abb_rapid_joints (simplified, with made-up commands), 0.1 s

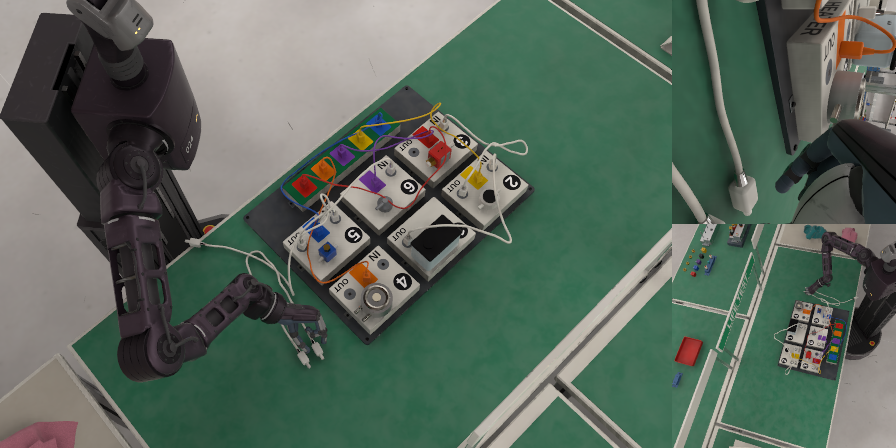R joints 53 73 -111 123 -21 -61 49, 388 -318 37, 40 -63 -67, 79 61 -10, 16, tips 13 19 105, 13 59 105, 6 37 62, -8 34 56, -18 33 50. Torso joints 735. Base. Camera 566 -729 1486, -10 43 -90, 99 13 -5
MoveAbsJ [53.1,72.6,-110.6,123.0,-21.1,-61.4,48.8], v10, fine, tool0;
g_MoveTo 15.7;
Set_thumb [12.6,19.5,104.7];
Set_index [12.7,58.8,105.3];
Set_middle [5.7,36.7,62.3];
Set_ring [-8.2,33.9,55.8];
Set_little [-18.3,33.0,49.7];
Set_torso [735.2];
Set_base [0.0,0.0,0.0];

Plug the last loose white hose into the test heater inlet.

MoveAbsJ [52.8,72.2,-110.5,122.5,-21.2,-61.2,49.3], v20, fine, tool0;
g_MoveTo 15.4;
Set_thumb [12.9,19.1,105.0];
Set_index [12.6,58.9,105.3];
Set_middle [5.6,36.9,61.7];
Set_little [-17.3,32.3,49.9];
